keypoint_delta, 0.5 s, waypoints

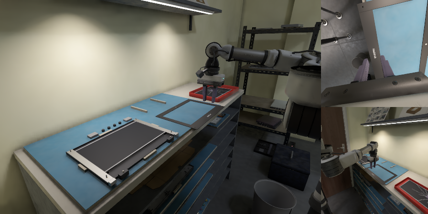R 225 275 799, 0 100 0, -81 0 59, 32. Base. Camera 376, -1 36 93, 100 2 0

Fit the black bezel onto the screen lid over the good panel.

R508499508500500499502501502 B500500500
